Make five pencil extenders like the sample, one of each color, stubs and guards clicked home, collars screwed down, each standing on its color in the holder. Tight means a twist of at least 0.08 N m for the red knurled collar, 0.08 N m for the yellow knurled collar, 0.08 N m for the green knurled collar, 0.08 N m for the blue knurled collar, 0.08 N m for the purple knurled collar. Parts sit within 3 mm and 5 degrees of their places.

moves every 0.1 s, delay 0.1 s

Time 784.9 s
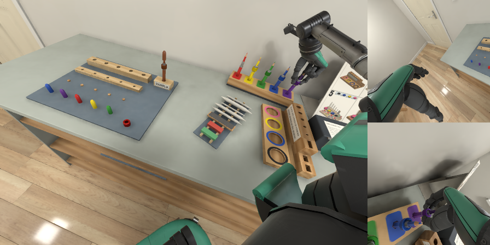C549 R628574383505599489592499540018t516529624i524561626m506563626r490541557l478541552e610533289 L384482274501600500575499434096t515512623i521394624m504394625r487393622l472396602e391494201 E468539

R498501497500442501500t499498500i500503500m500503500
R499500498501442501500e515508463
R500499498501444501500t499500500i500503500m500501500r500500502l501500501
R501499499501447501500l501499504
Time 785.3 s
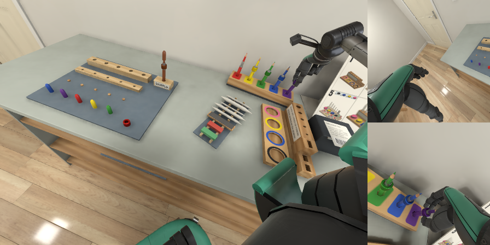C549 R628573382512599496532499595023t515527625i524564626m506566626r490541557l478541552e617535275 L384481273501600500575499434096t515512623i521394624m504394625r487393622l472396602e391494201 E468539

R501498499501449501500r500501504
R502499499501449501500r500500504l500499504
R501499499501450501500m500500499l500499504
R500499500501454501500r500500502
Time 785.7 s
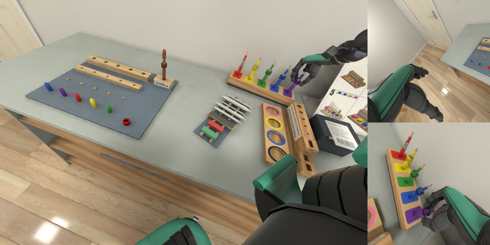C549 R629572381512599506460499592023t515528624i524565626m506566626r490541562l479540557e616536278 L384481273500600500575500434096t515512623i521394624m504394625r487393622l472396602e391494201 E468539

R501499500500457501500r500500502
R501498500500469501500r500500502
R500498500500485500500r500500502
Rr500500502
